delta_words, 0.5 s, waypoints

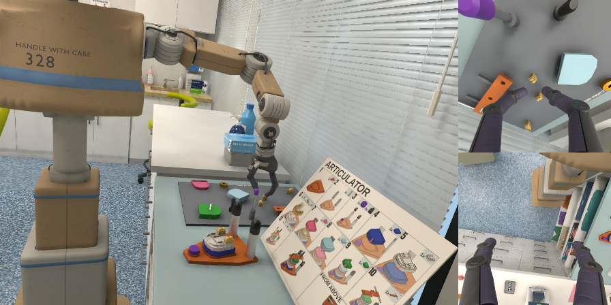R -553 85 677, 0 100 0, 94 0 33, 126, tips 0 -74 146, 0 74 147. L 181 445 1027, 13 97 19, -83 1 55, 23, tips 0 20 146, 0 -20 146. Base. Camera 509, 5 30 95, 99 -15 0

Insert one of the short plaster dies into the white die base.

R right 0 tipaway 0 L right 3 down 7 tipnear 22 ccw 32 tipleft 7 open 1i500501500 B500500500
